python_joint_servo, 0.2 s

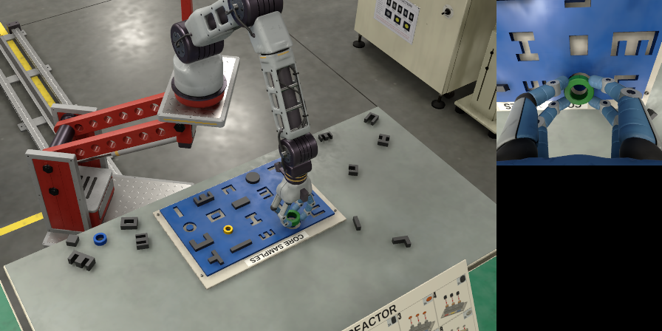R joints 51 43 108 0 29 -91, 614 -414 46, 0 0 -100, 77 64 0, 28, tips 19 -22 146, 18 22 145, -18 22 146, -18 -22 146. Torso joints 421. Base. Camera 644 -1684 1443, -9 72 -69, 99 13 1
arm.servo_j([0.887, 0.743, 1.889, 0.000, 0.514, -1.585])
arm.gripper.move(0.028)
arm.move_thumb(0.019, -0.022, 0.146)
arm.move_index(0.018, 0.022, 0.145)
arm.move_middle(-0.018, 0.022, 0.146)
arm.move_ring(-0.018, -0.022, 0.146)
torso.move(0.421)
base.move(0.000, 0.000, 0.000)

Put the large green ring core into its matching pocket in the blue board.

arm.servo_j([0.886, 0.752, 1.887, 0.008, 0.507, -1.592])
arm.gripper.move(0.013)
arm.move_thumb(0.018, -0.009, 0.141)
arm.move_index(0.018, 0.002, 0.138)
arm.move_middle(-0.018, 0.002, 0.139)
arm.move_ring(-0.018, -0.002, 0.138)
